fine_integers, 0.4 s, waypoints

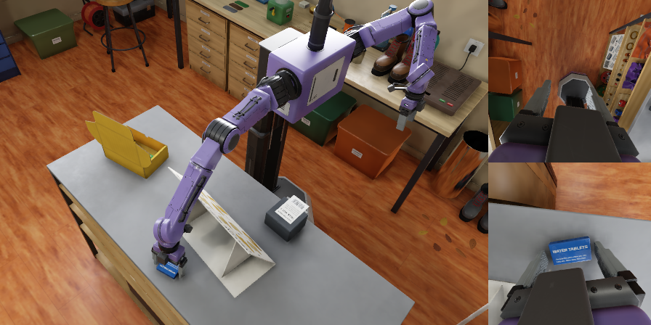R 168 -825 840, 3 -12 -99, -95 -31 1, 92. L 428 178 1086, 14 0 -99, 0 -100 0, 71. Base. Camera 716 -1104 2065, -44 50 -75, 71 71 6
16753,-82517,83956,24713,-18001,1531,9246,42795,17823,108590,-31334,42,-2129,7060,0,0,0

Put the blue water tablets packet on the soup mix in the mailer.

16742,-82547,83576,24710,-17990,1590,8946,42804,17857,108573,-31335,41,-2125,7060,26,0,0
